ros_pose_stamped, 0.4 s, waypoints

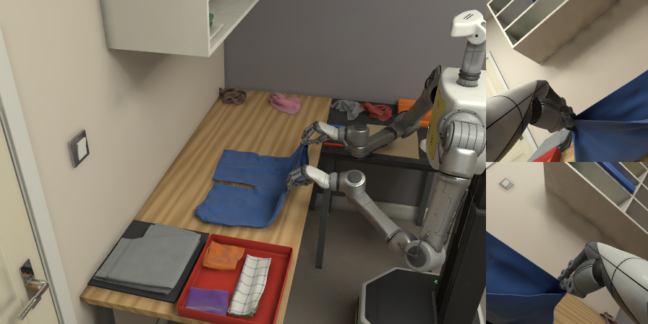R 595 -177 162, 75 0 -66, 66 0 75, 0, tips 18 46 134, 26 53 135, 4 49 133, -11 49 130. L 598 154 162, 75 -1 -66, -66 0 -75, 0, tips 18 -46 135, 27 -56 136, 8 -54 135, -11 -51 132. Base. Camera 417 1663 1195, 20 -83 -53, -97 -24 0
right_pose: {position: {x: 0.5947, y: -0.1773, z: 0.1616}, orientation: {x: 0.644, y: 0.644, z: 0.291, w: 0.292}}
right_gripper: {position: 0.0000}
right_thumb: {thumb_x: 0.0178, thumb_y: 0.0459, thumb_z: 0.1339}
right_index: {index_x: 0.0263, index_y: 0.0533, index_z: 0.1355}
right_middle: {middle_x: 0.0038, middle_y: 0.0495, middle_z: 0.1333}
right_ring: {ring_x: -0.0110, ring_y: 0.0495, ring_z: 0.1304}
left_pose: {position: {x: 0.5980, y: 0.1536, z: 0.1616}, orientation: {x: -0.643, y: 0.647, z: -0.292, w: 0.288}}
left_gripper: {position: 0.0000}
left_thumb: {thumb_x: 0.0177, thumb_y: -0.0460, thumb_z: 0.1351}
left_index: {index_x: 0.0267, index_y: -0.0560, index_z: 0.1363}
left_middle: {middle_x: 0.0082, middle_y: -0.0542, middle_z: 0.1350}
left_ring: {ring_x: -0.0114, ring_y: -0.0511, ring_z: 0.1315}
base: {forward: 0.0000, left: 0.0000, turn_left: 0.000}

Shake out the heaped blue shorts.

right_pose: {position: {x: 0.5816, y: -0.1772, z: 0.1249}, orientation: {x: 0.641, y: 0.642, z: 0.296, w: 0.299}}
right_thumb: {thumb_x: 0.0237, thumb_y: 0.0862, thumb_z: 0.1091}
right_index: {index_x: 0.0176, index_y: 0.0268, index_z: 0.1213}
right_middle: {middle_x: 0.0053, middle_y: 0.0410, middle_z: 0.1283}
right_ring: {ring_x: -0.0109, ring_y: 0.0509, ring_z: 0.1310}
left_pose: {position: {x: 0.5838, y: 0.1551, z: 0.1250}, orientation: {x: -0.638, y: 0.644, z: -0.299, w: 0.297}}
left_thumb: {thumb_x: 0.0245, thumb_y: -0.0918, thumb_z: 0.1083}
left_index: {index_x: 0.0177, index_y: -0.0287, index_z: 0.1220}
left_middle: {middle_x: 0.0057, middle_y: -0.0415, middle_z: 0.1280}
left_ring: {ring_x: -0.0114, ring_y: -0.0509, ring_z: 0.1308}
